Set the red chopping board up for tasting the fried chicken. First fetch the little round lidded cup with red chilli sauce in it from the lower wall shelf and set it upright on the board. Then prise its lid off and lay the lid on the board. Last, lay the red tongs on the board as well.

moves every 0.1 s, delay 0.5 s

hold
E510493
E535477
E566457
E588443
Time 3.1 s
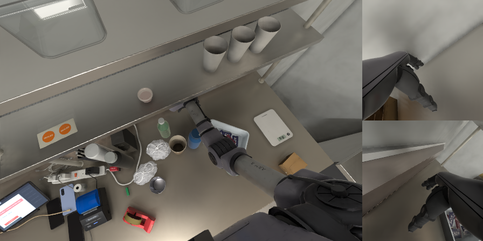C570 R508705352498600503578500562096t515488623i526605624m505606625r484606622l460602603e539640270 L356541282500600500545500411096t515512623i526395624m505394625r484394622l460398603e406502191 E474569

E591441
E571454
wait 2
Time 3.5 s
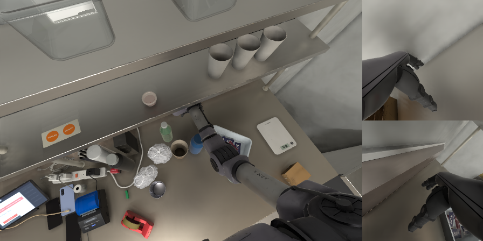C565 R521706349498600503585500553096t515488623i526605624m505606625r484606622l460602603e543641264 L363543296500600500535500406096t515512623i526395624m505394625r484394622l460398603e402503200 E480564

hold
hold
hold
hold
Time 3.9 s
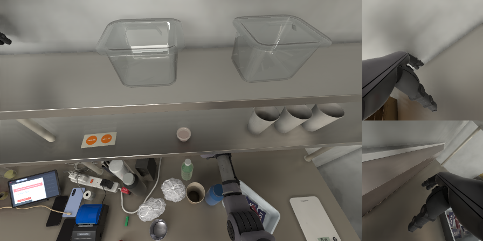C553 R558710333499600503597500523096t515488623i526605624m505606625r484606622l460602603e551645245 L391547334500600500503500400096t515512623i526395624m505394625r484394622l460398603e397508230 E499552

hold
B498498500
B493493500
B486486500
B478479500
B470472500
B464466500
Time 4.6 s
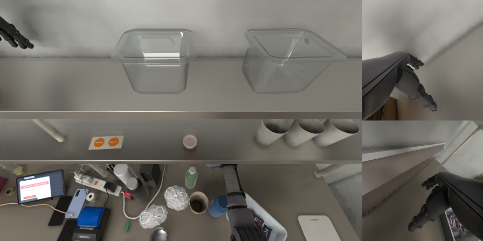C552 R560711331499600503598500521096t515488623i526605624m505606625r484606622l460602603e551645243 L393547336500600500500500400096t515512623i526395624m505394625r484394622l460398603e397508232 E500552

B459460500
B455456500
B451453501
B451453501
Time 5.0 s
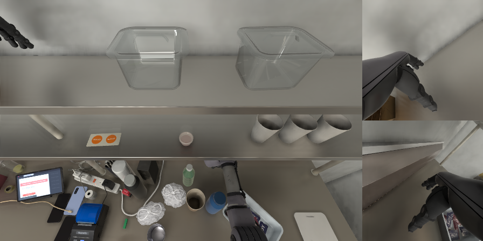C552 R560710331499600503598500521096t515488623i526605624m505606625r484606622l460602603e553645242 L393547336500600500500500400096t515512623i526395624m505394625r484394622l460398603e399508230 E500552

B449451500
B451453500
B453455500
B457458500
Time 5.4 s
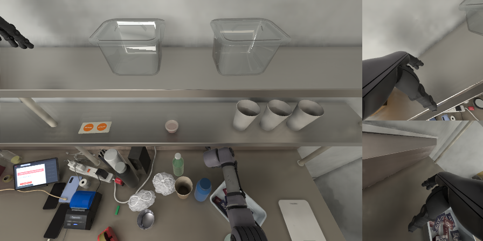C553 R560711331499600503598500521096t515488623i526605624m505606625r484606622l460602603e553645241 L393547336500600500500500400096t515512623i526395624m505394625r484394622l460398603e399508229 E500552

B462463500
B466467500
B472474500
B479481500
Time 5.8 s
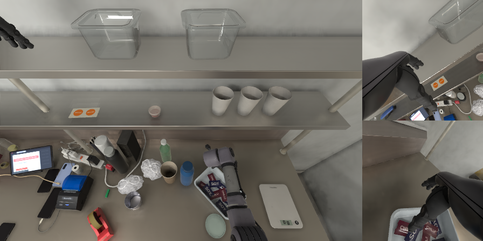C552 R560711331499600503598500521096t515488623i526605624m505606625r484606622l460602603e553645241 L393547336500600500500500400096t515512623i526395624m505394625r484394622l460398603e399508229 E500552

B487487500
hold
hold
hold
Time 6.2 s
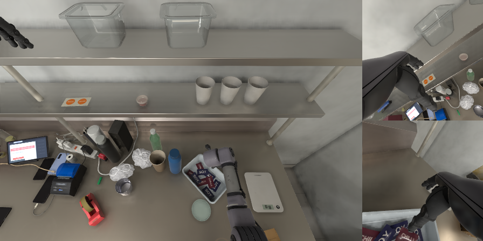C553 R560711331499600503598500521096t515488623i526605624m505606625r484606622l460602603e552645242 L393547336500600500500500400096t515512623i526395624m505394625r484394622l460398603e398508231 E500552

hold
hold
hold
hold
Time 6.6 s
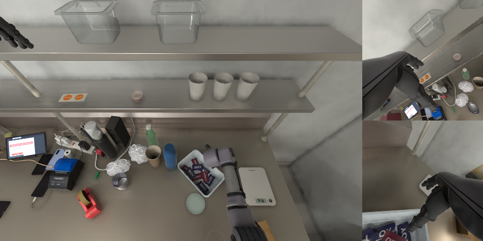C553 R560710331499600503598500521096t515488623i526605624m505606625r484606622l460602603e551645244 L393547336500600500500500400096t515512623i526395624m505394625r484394622l460398603e397508232 E500552

Lm500507500r500502500
Lm500533494r502520501l502508504
Lm500555473r504551487l508536505
Li500501500m500550457r505561457l512560485
Lm500526461r503540448l510552457
Lm500508479r500513462l504525455
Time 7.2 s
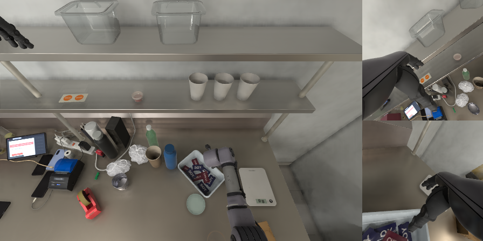C552 R560711331499600503598500521096t515488623i526605624m505606625r484606622l460602603e551645244 L393547336500600500500500400096t515512623i526395624m505394625r484394622l460398603e397508232 E500552

Li500499500m500502493r500502487l500504475
Lm500500495r500500495l500499491
R500500500501500500500 L499502500500500499500t500499500i499506501l500499496
R503502503507500498500 L494510499503501495500t500495501i499510501
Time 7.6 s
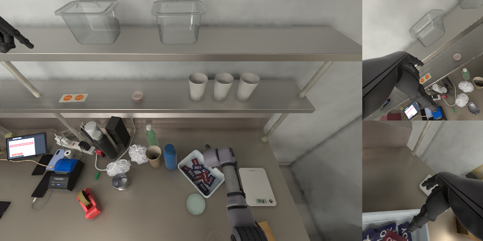C552 R560711331499600503598500521096t515488623i526605624m505606625r484606622l460602603e551645244 L393547336500600500500500400072t515512623i526396625m505453590r489456593l471451599e397508232 E500552

R507504506514500497500 L489520498506503490500t500492501i499511500r500500499
R512503508523500495500 L484530496510503484500t500492501i500505500
R517499512530499494500 L482536495514503480500t500493500i500504500
R518494511532497494500 L483536495517501479500t500494500i500502500
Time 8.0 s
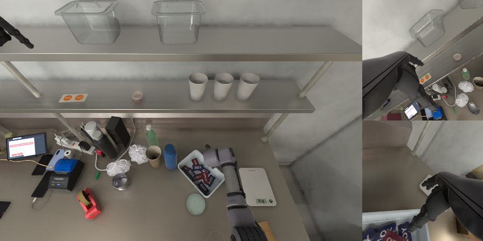C552 R560711331499600503598500521096t515488623i526605624m505606625r484606622l460602603e551646243 L393547336500600500500500400071t515512623i526395625m505456576r489460568l473463561e397508232 E500552

R519487511532494494500 L486533495518499479500t500492501i499509501m500500499r500500499l500500499
R518480510532491495500 L488529495518497480500t500498500i500500501m500501500r500499500l500501500
R515476507531488495500 L489526495517495481500i500498500r500500501l500500501
R512471505529485495500 L490523497516493482500r500500501l500500501
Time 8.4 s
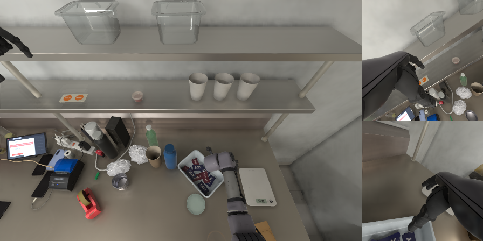C552 R563711335503597523598492520096t515488623i526605624m505606625r484606622l460602603e551649238 L389555335514599508498509400058t515504624i525407625m505456574r489460566l473462560e387514227 E500552

R509468504526482496500 L491522497516491482500t500501500
R505466502523479496500 L493520498515490483500
R502464500520475495500 L494520499514490483500
R498465497515473494500 L494521501512489484500
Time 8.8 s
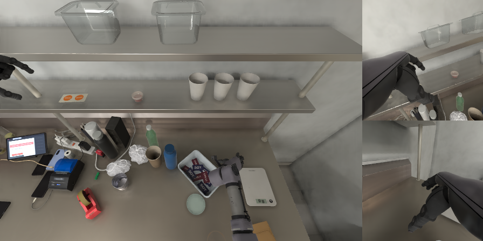C552 R571704342505573568594473521096t515488623i526605624m505606625r484606622l460602603e556655223 L384569334544583535507536407048t515497625i524411626m505457574r489460566l473463559e364542213 E500552

R496468496511473494500 L496520502509489485500
R496477496506479495500 L498515503506491489500
R497487496502487496500 L500509503504494494500
R497491497500491497500e522495496 L500506503502496496500
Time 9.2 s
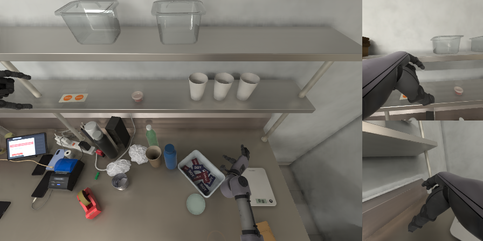C552 R574690344487545588584458534096t515488623i526605624m505606625r484606622l460602603e564657213 L381577334556559558530552420050t515498624i525408626m505457574r489460567l473463560e358572205 E500552

R497493497499491498500e530493499 L500506502502496496500
R499491498500492498500e533491501 L501507502502496496500
R499493498500494498500e527492502 L500506502501497496500
R500494499e519494503 L500504502501498496500
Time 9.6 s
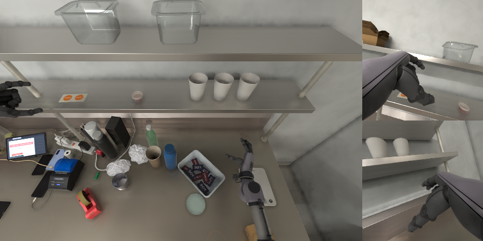C552 R571678342461537584565447554096t515488623i526605624m505606625r484606622l460602603e573656209 L379583335556541572549553431050t515498624i525408626m505457574r489460567l473463560e361594205 E500552

Re509496502 L500503501501498498500
R502500501500499500500
L500500500
R500500500
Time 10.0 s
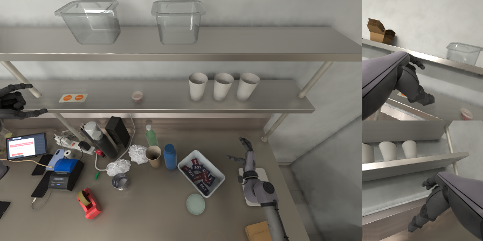C552 R570675341453538579557445561096t515488623i526605624m505606625r484606622l460602603e584653209 L379586336554536576556552436050t515498624i525408626m505457574r489460567l473463560e364603206 E500552

hold
R501499499501499500500 L502501500
R503496499502496499500 L506505501500499499500
R505492498503492497500 L511509502500497498500
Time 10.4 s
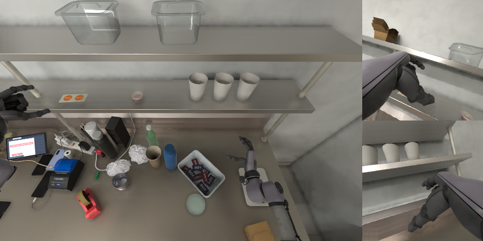C552 R570675341452539579555444562096t515488623i526605624m505606625r484606622l460602603e587652210 L379587337553534578559551437050t515498624i525408626m505457574r489460567l473463560e365606206 E500552

R506488497504487495500 L517512504501496497500
R505485495503484494500 L519513505500495497500
R503485494501482494500 L519512507499494498500
R500487493499481494500 L517510509499493499500
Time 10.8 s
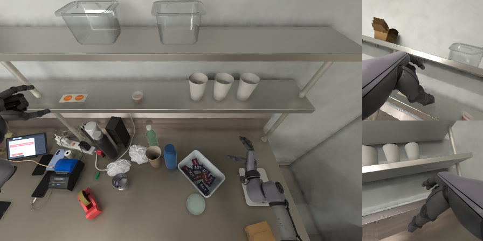C552 R570674340450538578555444562096t515488623i526605624m505606625r484606622l460602603e588651210 L380587337553534578559551437050t515498624i525408626m505457574r489460567l473463560e366608206 E500552

R500487494496482493500 L516509511498493499500
R500487493493483492500 L515509513497494499500
R499489492491484491500 L516509515495495498500
R500489493490486491500 L518510518494495498500
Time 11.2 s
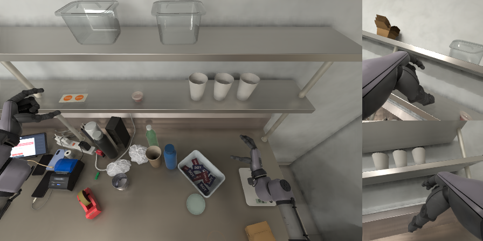C552 R572669338439538569538437568096t515488623i526605624m505606625r484606622l460602603e594648210 L386592339550531581565548441050t515498624i525408626m505457574r489460567l473463560e376623211 E500552

R501488493488489490500 L519511521492496498500
R502488493487492489500 L520512524491497498500
R503488494486495489500 L523514525490498498500
R504487495486498490500 L525514526489499498500
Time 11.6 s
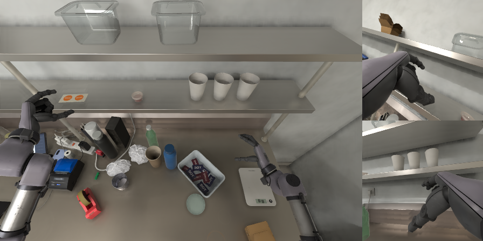C552 R571664334428550548511440579096t515488623i526605624m505606625r484606622l460602603e600644213 L393596344543533584571545446050t515498624i525408626m505457574r489460567l473463560e392636222 E500552

R506485495486502490500 L527514526488500498500
R506484496487506490500 L527514525488501498500
R506483496488509491500 L527515524488502498500
R506481497489512493500 L528514523488503498500
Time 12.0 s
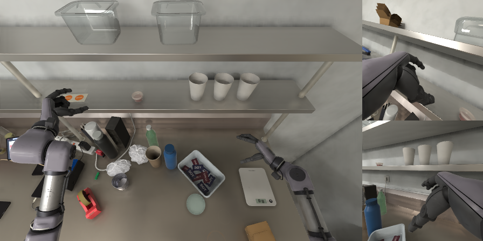C552 R572660331431567527491454589096t515488623i526605624m505606625r484606622l460602603e603642216 L401601353540542582575537445050t515498624i525408626m505457574r489460567l473463560e410641237 E500552

R507479496490515494500 L529515521488503498500
R506478495491517496500 L529516520488503498500
R505477494493520498500 L529517519487504498500
R505477493494523500500 L528516517487503499500
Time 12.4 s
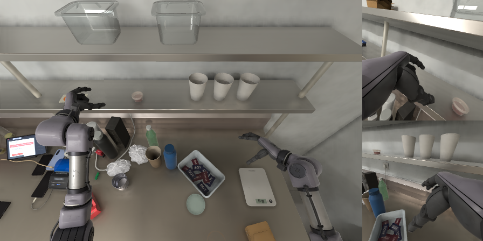C552 R575654328443581515490475596096t515488623i526605624m505606625r484606622l460602603e603641218 L412608364542554573576524439050t515498624i525408626m505457574r489460567l473463560e426638251 E500552

R505478491496524502500 L521514513490502499500
R505478489497526504500 L514510508493502499500
R505478486498528506500 L507505503
R504480486500527508500
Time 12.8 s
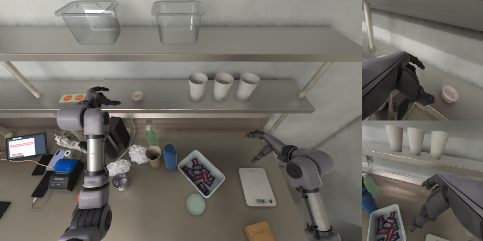C552 R578646326452587516512489599096t515488623i526605624m505606625r484606622l460602603e600643220 L425615372547564561573510433050t515498624i525408626m505457574r489460567l473463560e437631260 E500552

R504485487501522507500
R503491491501515505500
R501497496500506503500
hold
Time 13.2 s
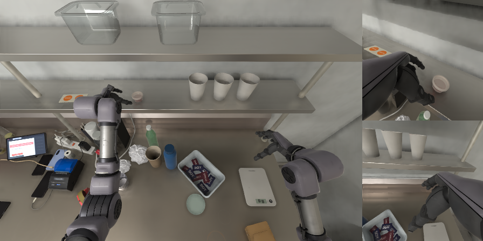C552 R581636323457586528547495588096t515488623i526605624m505606625r484606622l460602603e593646222 L433621377550570550571500429050t515498624i525408626m505457574r489460567l473463560e442627265 E500552

hold
hold
hold
L503506506
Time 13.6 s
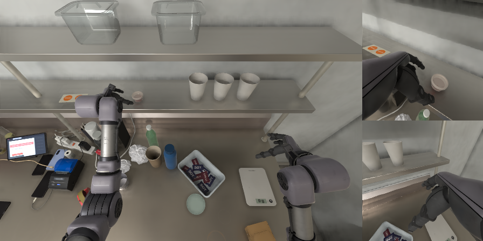C552 R583630319459582541571499571096t515488623i526605624m505606625r484606622l460602603e588649222 L433621377550571550571500429050t515498624i525408626m505457574r489460567l473463560e442627265 E500552

L507513511
L511515514
L513514515
L513510514
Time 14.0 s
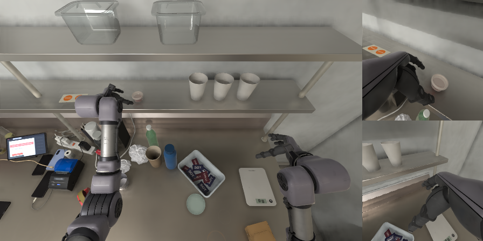C552 R582630318459582541570500571096t515488623i526605624m505606625r484606622l460602603e588649222 L433621377550571550571500429050t515498624i525408626m505457574r489460567l473463560e442627265 E500552

L512508512
L510507510
L509505508
L505503505
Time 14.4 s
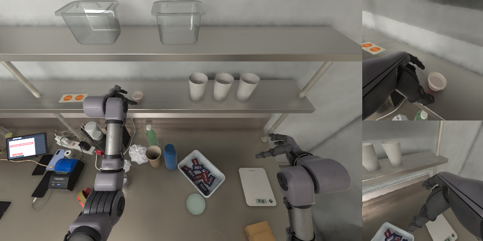C552 R582630318459582541570500571096t515488623i526605624m505606625r484606622l460602603e588649222 L437626382550571550570500429050t515498624i525408626m505457574r489460567l473463560e445625266 E500552

hold
hold
hold
hold
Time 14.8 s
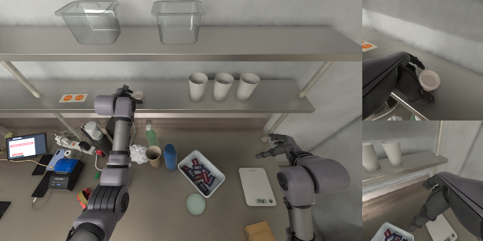C552 R582630318459582541570500571096t515488623i526605624m505606625r484606622l460602603e588649222 L442629387550571550570500429050t515498624i525408626m505457574r489460567l473463560e448622268 E500552

hold
L499500501
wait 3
L500501500
L500503500
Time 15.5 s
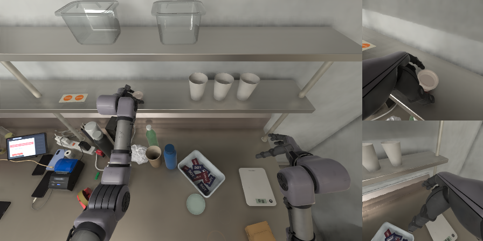C552 R582630318459582540570500571096t515488623i526605624m505606625r484606622l460602603e588649222 L442630387550571550571500429050t515498624i525408626m505457574r489460567l473463560e448622268 E500552

L500505500
L500506500
L500506500
L500500500
hold
Lt498500500
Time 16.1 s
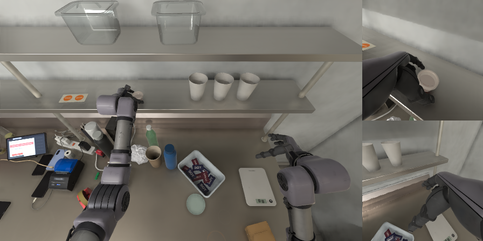C552 R582630318459582541570500571096t515488623i526605624m505606625r484606622l460602603e588649222 L442630387550571550571500429050t515498624i525408626m505457574r489460567l473463560e448622268 E500552

hold
hold
hold
L500499499500499501500
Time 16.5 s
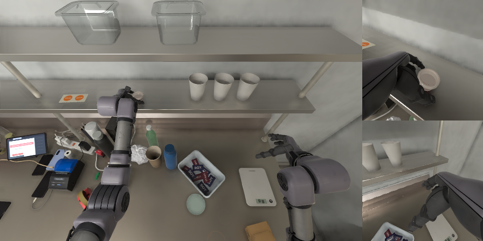C552 R582630318459582541570500571096t515488623i526605624m505606625r484606622l460602603e588649222 L442631387550571550571500429051t516499624i525408626m505457574r489460567l473463560e448622268 E500552

L500499498t500496500i500504500
L500499498t500495500
Li499505500
Lt500496500i500505500
Lt500496500i500505500
Lt500496500i500505500
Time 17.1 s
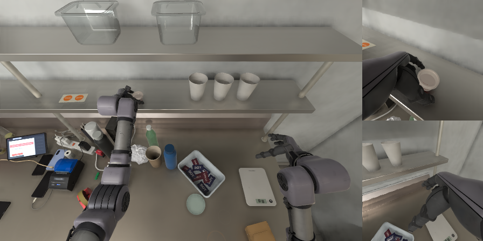C552 R582630318459582541570500571096t515488623i526605624m505606625r484606622l460602603e588649222 L442631387549571550571500430051t515499624i525409626m505457574r489460567l473463560e448622268 E500552

Lt500497500i500505500
Lt500497500i500505500
Li500505500
Lt500497500i500505500
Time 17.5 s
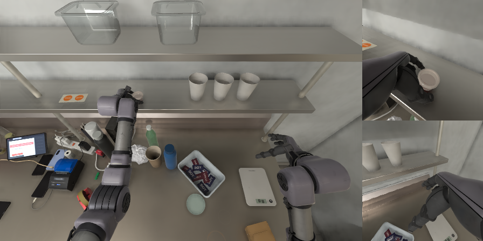C552 R582630318459582541570500571096t515488623i526605624m505606625r484606622l460602603e588649222 L442631387549571550571500430042t515493624i524415626m505457574r489460567l473463560e448622268 E500552

Lt500497500i500505500
Lt500496500i500505500
Lt500496500i500505500
Lt500496500i500505500
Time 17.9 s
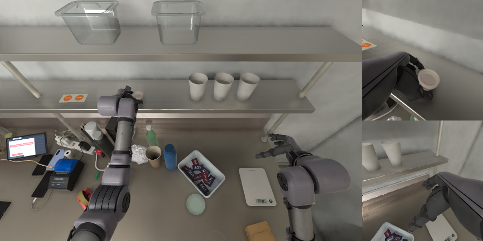C552 R582630318459582541570500571096t515488623i526605624m505606625r484606622l460602603e588649222 L442630387549571550571500430035t515489624i523421626m505457574r489460567l473463560e448622268 E500552

Lt500499500i500502500
Lt500492499i499507498m500500499r500500498l500500498
Lt501486498i499514496m500500497r500500497l500500497
Lt502482497i499517495r500500497
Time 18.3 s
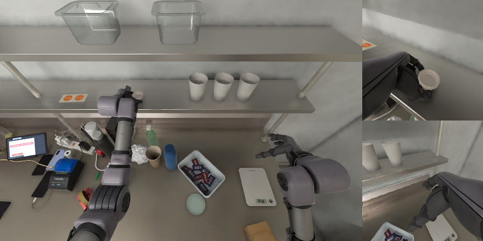C552 R582630318459582541570500571096t515488623i526605624m505606625r484606622l460602603e588649222 L442630387549571550571500430028t515486624i523427626m505457574r489460567l473463560e448622268 E500552

Lm500500497r500500497l500500497
Lt502482497i498517495m500500497r500500497
L501500500m500500497r500500497l500500498
Lm500500497r500500497l500500498
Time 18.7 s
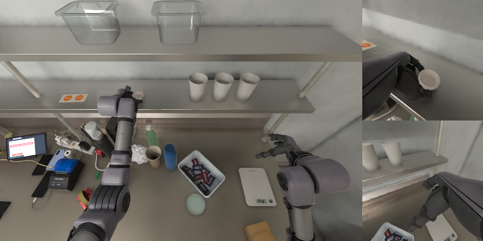C552 R582630318459582541570500571096t515488623i526605624m505606625r484606622l460602603e588649222 L442630387549571550571500430026t515485624i523430625m505457574r489460565l473462559e448622268 E500552

hold
Lt503482497m500500497r500499497l500499498
hold
L500494496t504482497m500500497r500499498l500499498
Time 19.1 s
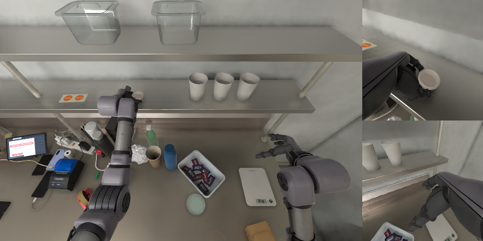C552 R582630318459582541570500571096t515488623i526605624m505606625r484606622l460602603e588649222 L442630387549571550571500430024t514483624i523430625m505457570r489460561l473462556e448622268 E500552

L500484490t504485498i499515496m500499498r500499499
L500480480m500499498r500499499l500499499
L500484467t503484497i499516496m500499499r500499499l500499499
L500491456t502482497i498517495m500499499r500499499l500499499
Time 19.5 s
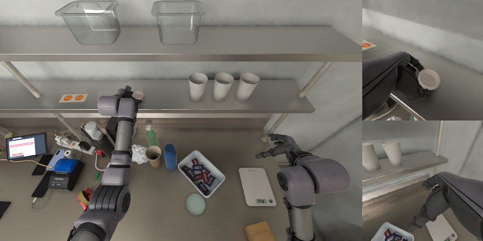C552 R582630318459582541570500571096t515488623i526605624m505606625r484606622l460602603e588649222 L442630387549571550571500430024t514483624i523430625m505457566r488459558l473462553e449622268 E500552

L500496452
L500497453t503482497
L500497460
L500497473
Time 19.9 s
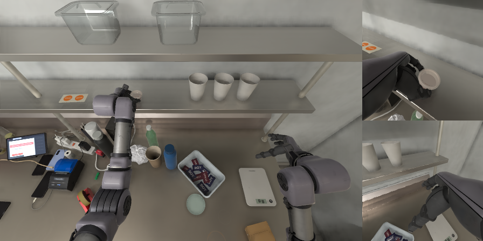C552 R582630318459582540570500571096t515488623i526605624m505606625r484606622l460602603e588649222 L442624378549571551571501430025t515483624i523430625m505456563r488458556l472461551e449627264 E500552

L500499487
hold
hold
hold
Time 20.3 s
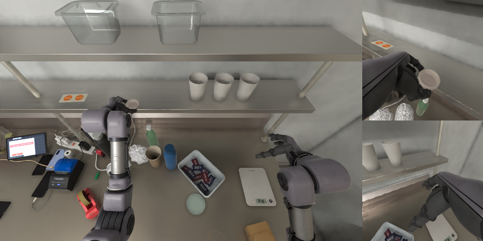C552 R582630318459582540570500571096t515488623i526605624m505606625r484606622l460602603e588649222 L442622359549571551572501430025t514483624i523430625m505455563r488457556l472460551e451638254 E500552

B499499499
B497496495
B494492489
B491487483
L501500500 B488483478
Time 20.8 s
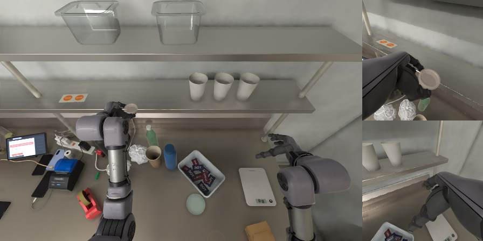C552 R582630318459582540570500571096t515488623i526605624m505606625r484606622l460602603e588649222 L442622356549571550571500430025t514483624i523430625m505455563r488457556l472460551e451639252 E500552

B485479472
B482475466
B479471461
B476467456
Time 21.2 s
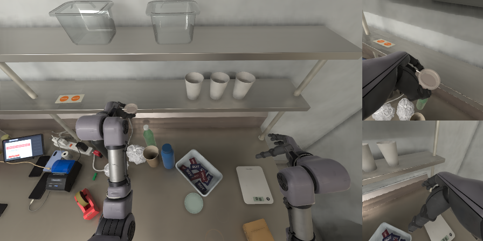C552 R582630318459582541570500571096t515488623i526605624m505606625r484606622l460602603e588649222 L442622356549571550571500430025t514483624i523430625m505455563r488457556l472460551e451639252 E500552

B472463450
L501501499 B470461446
B467458442
B466455439
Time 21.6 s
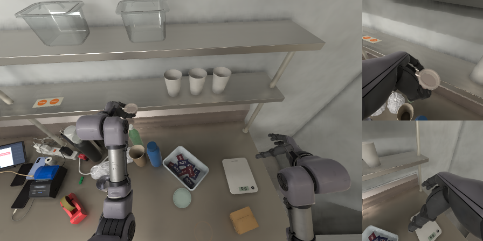C552 R582630318459581541570500571096t515488623i526605624m505606625r484606622l460602603e588649222 L442622356549571550571500430025t514483624i523430625m505455563r488457556l472460551e452639252 E500552

B463452435
B461450431
B459448428
B457445425
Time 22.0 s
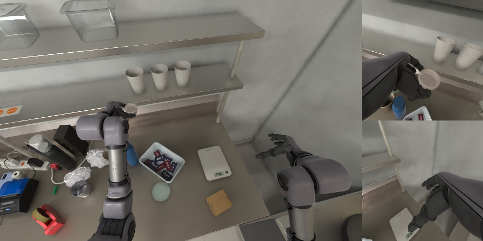C552 R582630318459581541570500571096t515488623i526605624m505606625r484606622l460602603e588649222 L442622356549571550571500430025t514483624i523430625m505455563r488457556l472460551e452639252 E500552

B456444423
Lt504482497 B455443421
B453442419
B451440417
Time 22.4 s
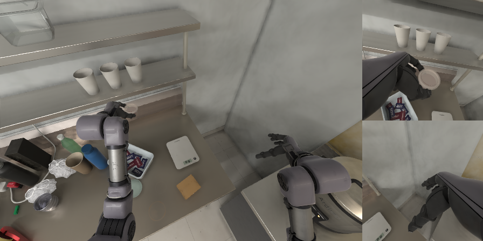C552 R582630318458581541570500571096t515488623i526605624m505606625r484606622l460602603e588649222 L442622356549571550571500430025t514483624i523430625m505455563r488457556l472460551e452639252 E500552

B451439416
B451439415
B452441417
B453442418
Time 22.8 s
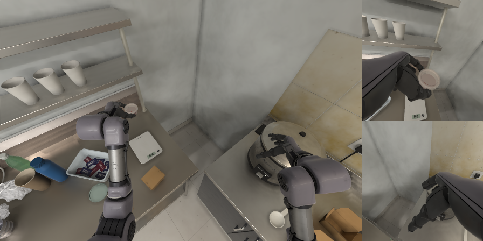C552 R582630319458581541570500571096t515488623i526605624m505606625r484606622l460602603e584649226 L442622356549571550571500430025t515483624i523430625m505455563r488457556l472460551e446639253 E500552

B453441418
B454441419
B454442420
B456445423
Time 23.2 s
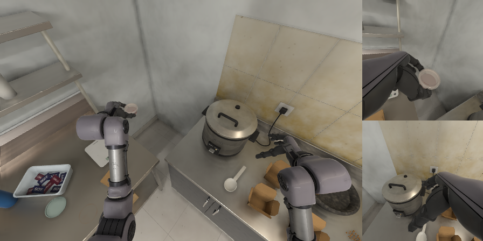C552 R583630318458581541570500571096t515488623i526605624m505606625r484606622l460602603e588648222 L442622356549571550571500430025t515483624i523430625m505455563r488457556l472460551e452639252 E500552

B457446425
B459448428
B462451433
B464453436
